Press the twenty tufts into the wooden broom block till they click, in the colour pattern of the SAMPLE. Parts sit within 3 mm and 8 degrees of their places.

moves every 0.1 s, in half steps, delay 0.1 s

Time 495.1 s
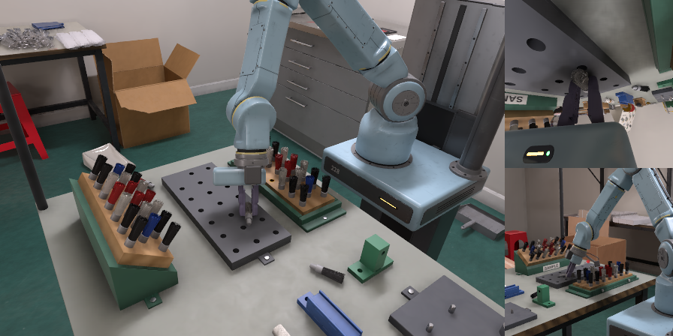C532 R507620395503591458600500508013e528509461

R503448510512502499500
R504448515519502498500
R507460522529502498500
R508474530536504498500
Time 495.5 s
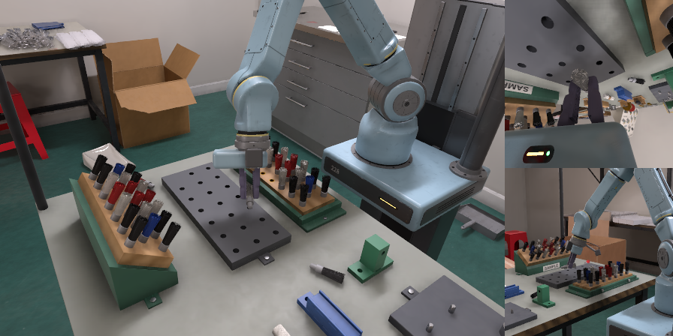C532 R508609397504595468600498506013e536502460

R506488531539506498500
R506496534539504498500
R507498535539504498500
R508500534540504497500
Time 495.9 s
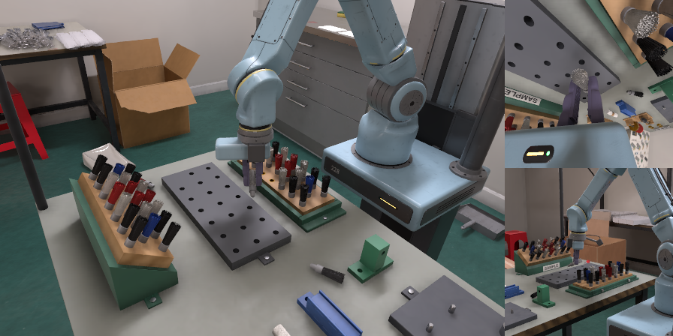C532 R509607404505600495600495502013e545497449

R507502532542504498500
R507502532542504498500
R507502532539504498500
R507500532539506498500
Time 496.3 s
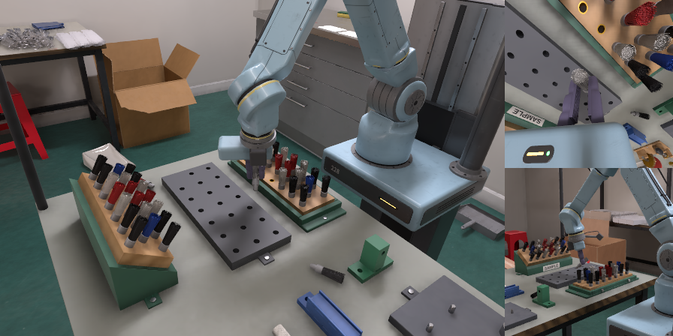C532 R511607411507597524600494496013e548498440

R508502534540506497500
R507502532540504497500
R507500532539504498500
R507500532539504498500
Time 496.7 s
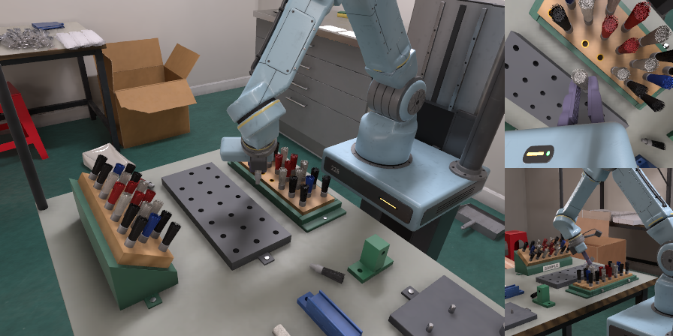C532 R512607418510585551599494491013e548502432

R507500532539504498500
R507500532540504497500
R509500531538504496500
R509500531538504496500
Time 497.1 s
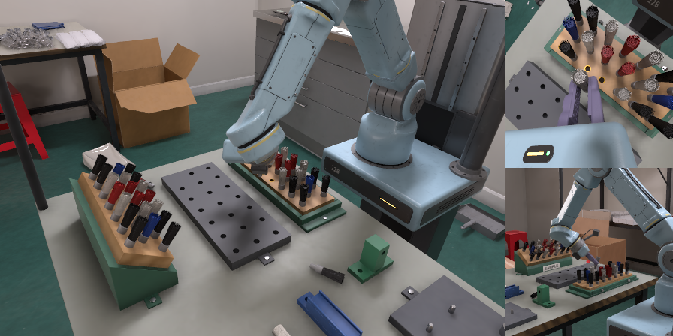C532 R514606425513570570599495486013e546508423

R506502528536504498500
R506504524530504500500
R503508518522502499500
R503512513514502499500
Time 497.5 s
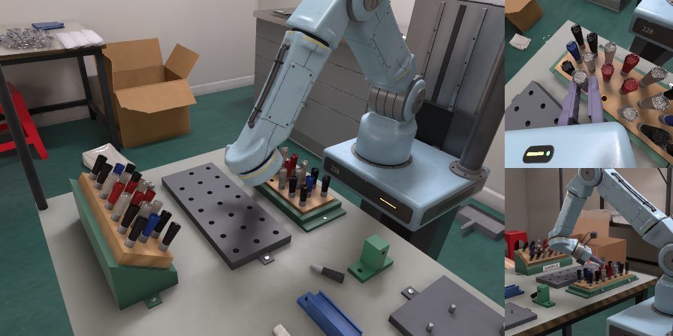C532 R516607431517549585598497482013e545515416

hold
hold
hold
R500504500
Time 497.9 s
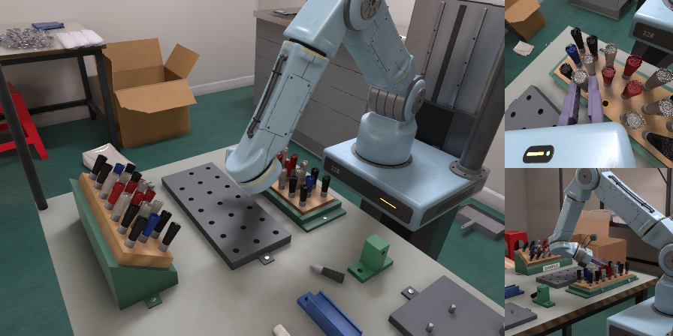C532 R516608432518544588598498481013e543518414

R498508501
R498512501
R500512500
R500514500
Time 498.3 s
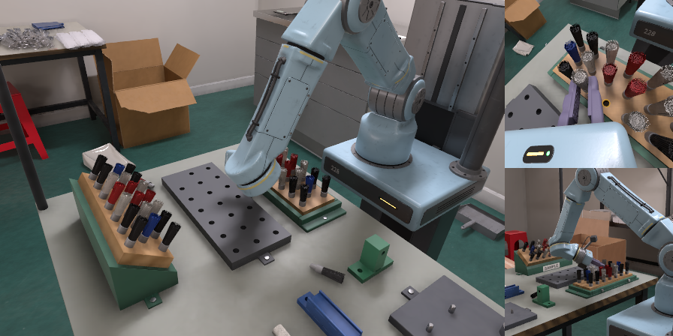C532 R516610432518544588598498481013e543519413

R500518500
R500524500
R500524500
R500522500
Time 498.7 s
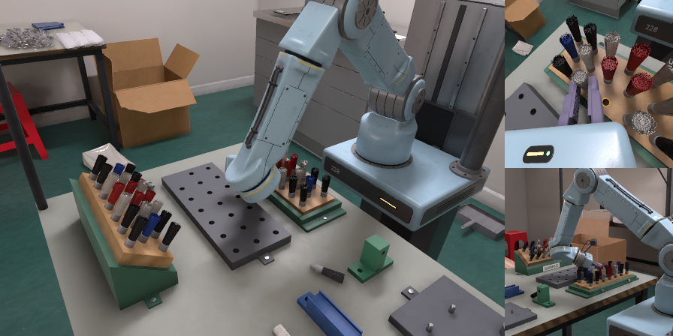C532 R516613432518543588598499481013e541521412

hold
hold
R500508500
R500500500
R500498500
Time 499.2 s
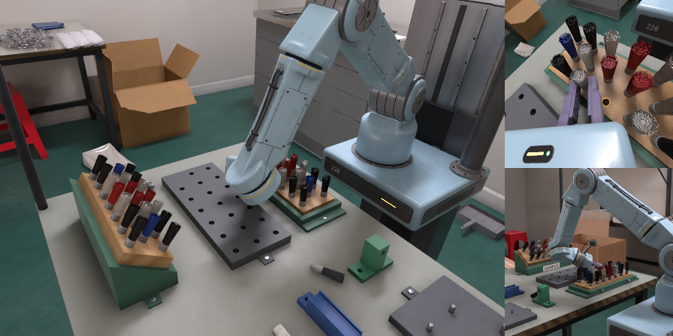C532 R516613432518542589598499481013e541522411

hold
hold
R500498500499500498512
hold
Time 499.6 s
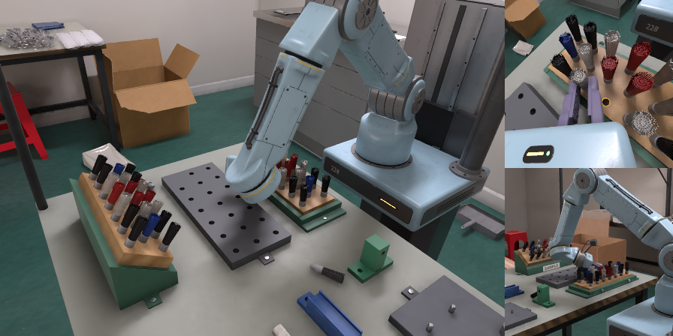C532 R516613432518543588598499481013e542521412

hold
hold
R502496499
R506492498501500502500
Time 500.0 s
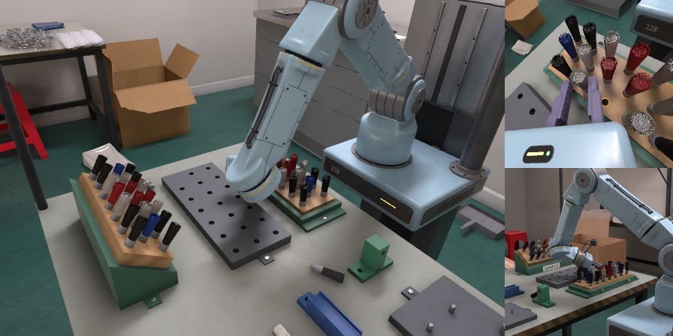C532 R516613432518544588598498481025e541521412

R507480500
R504466499
R500454500
R497448500499498498500
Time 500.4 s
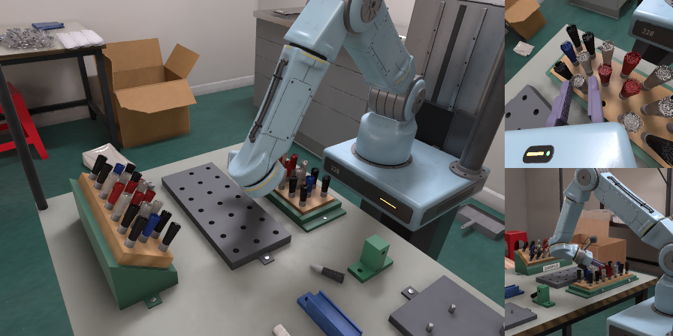C532 R517610432518543588598499481025e544518413

R487454500496494498500
R476466501491490495500
R463480501484484492500
R452492499480478490500
